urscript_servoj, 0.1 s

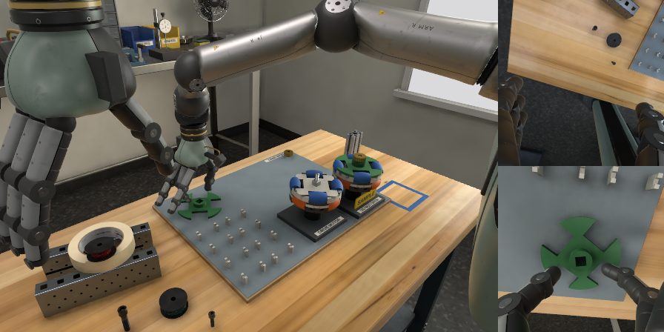R joints 102 1 -128 53 -64 32 59, 670 -75 58, 0 1 -100, 5 100 1, 47, tips 0 -33 145, 23 102 130, 0 32 146, -23 101 130. L joints -14 143 35 118 -69 49 -119, 430 280 337, 0 0 -100, 0 -100 0, 126, tips 0 76 145, 23 -74 147, 0 -74 147, -23 -74 147. Torso joints 676. Base. Camera 168 413 513, 51 -71 -49, -81 -58 0
servoj([1.7825, 0.0118, -2.2415, 0.9332, -1.1175, 0.5582, 1.0336]) # right
rq_move(159) # right
set_thumb([0.000, -0.033, 0.145]) # right
set_index([0.023, 0.102, 0.130]) # right
set_middle([0.000, 0.032, 0.146]) # right
set_ring([-0.023, 0.101, 0.130]) # right
servoj([-0.2357, 2.4925, 0.6097, 2.0525, -1.2108, 0.8521, -2.0848]) # left
rq_move(0) # left
set_thumb([0.000, 0.076, 0.145]) # left
set_index([0.023, -0.074, 0.147]) # left
set_middle([0.000, -0.074, 0.147]) # left
set_ring([-0.023, -0.074, 0.147]) # left
set_torso([0.676])
set_base([0.000, 0.000, 0.0000])

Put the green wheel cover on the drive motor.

servoj([1.7831, 0.0156, -2.2418, 0.9352, -1.1173, 0.5577, 1.0318]) # right
set_middle([0.000, 0.033, 0.147]) # right
set_ring([-0.023, 0.103, 0.129]) # right
set_base([0.000, 0.000, -0.0003])
